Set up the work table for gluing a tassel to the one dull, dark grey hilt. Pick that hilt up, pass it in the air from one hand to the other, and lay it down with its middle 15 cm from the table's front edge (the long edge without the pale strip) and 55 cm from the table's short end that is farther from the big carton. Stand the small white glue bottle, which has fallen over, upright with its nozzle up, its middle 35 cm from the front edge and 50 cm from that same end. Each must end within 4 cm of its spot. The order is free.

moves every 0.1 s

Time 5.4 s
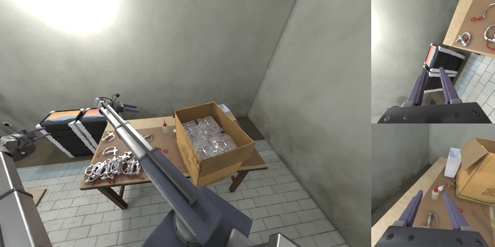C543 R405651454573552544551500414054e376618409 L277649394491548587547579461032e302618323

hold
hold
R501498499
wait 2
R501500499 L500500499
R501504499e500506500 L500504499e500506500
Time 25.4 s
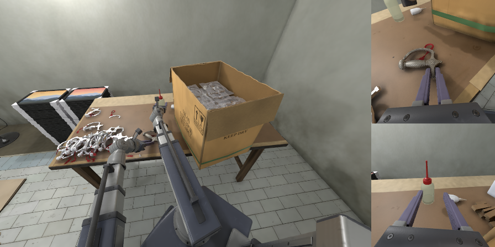C543 R457637453498526597600508500053e468620369 L448662379536566566587501451012e432620314

hold
hold
hold
hold
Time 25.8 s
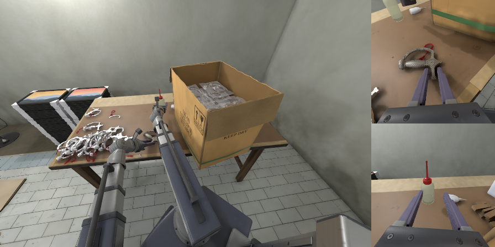C542 R457632453498526597600508500053e468615370 L448657380536566565587501451022e431615315

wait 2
L499499498
L498498496
L497498494
L497499494500500500500
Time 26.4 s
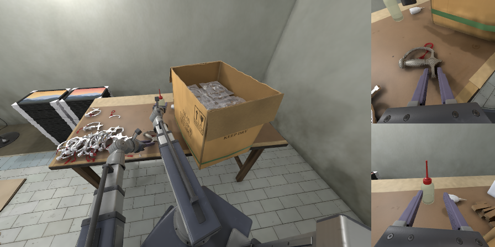C542 R457632453498526597600508500053e468615370 L448657379537566565587501451022e431615314

L497499495
hold
hold
L499499499500500500478
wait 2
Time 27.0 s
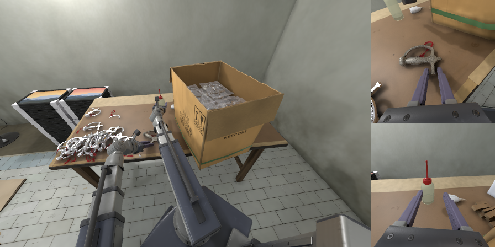C542 R457632454498526597600508500053e468615370 L447657378537566565587501451022e430615313

hold
hold
L500498500
hold
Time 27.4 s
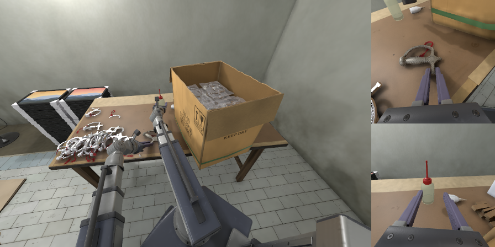C543 R457637453498526597600508500053e468620369 L447662377537566565587501451013e430620312

L500496500501500499500
L500494499503500498500
L500490497504500497500
L499488493506500497500
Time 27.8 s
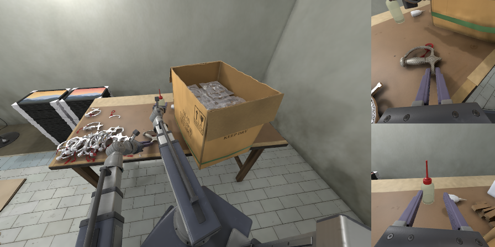C542 R457632453498526597600508500053e468615370 L447655378538563568587500451012e430615311

L499488486506500497500
L500490479505500497500
L500494473
L500498471500500500500
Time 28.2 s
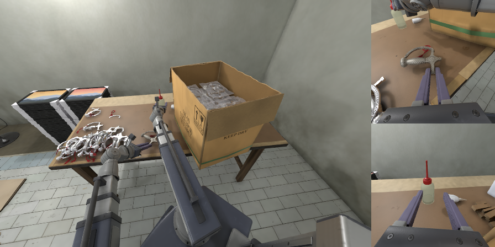C542 R457632454498526597600508500053e468615370 L447652370540558571587500451012e429615301

L500503475498500501500
L500507481496500502500
L500509489495500503500
L499510495495500503500
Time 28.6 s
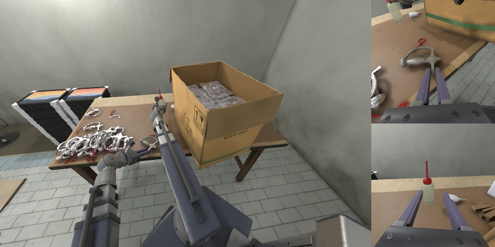C543 R457637453498526597600508500053e468620369 L447659361539562568587500451012e430620294

L499508499496500503500
L500505499497500502500
hold
hold
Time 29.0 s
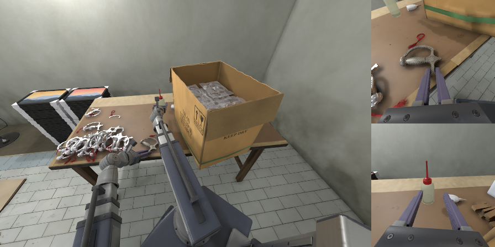C543 R457637453498526597600508500053e468620369 L447662361536566566587501451012e431620295

hold
L499500500499500499514
hold
hold
hold
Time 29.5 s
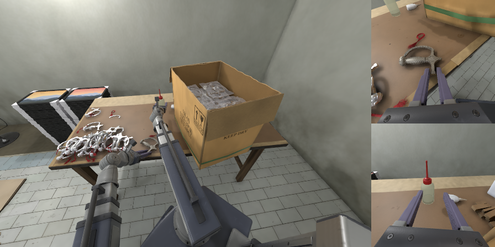C543 R457637453498526597600508500053e468620369 L447662361537566565587500451023e431620296

hold
L500499499
L500497499501500499500
L500493498503500498500
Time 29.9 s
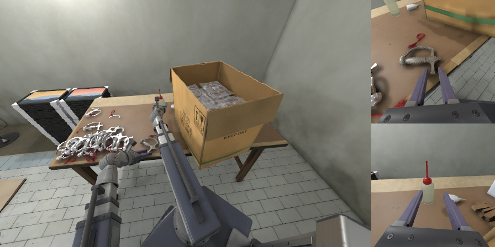C543 R457637453498526597600508500053e468620369 L447661361537565566587500451026e431620296

R500499499 L500488501506501497526
R501499497500501501500 L501483505508501495500
R503500495 L504480515509502493500
R504501491499500502500 L507479526508503492500
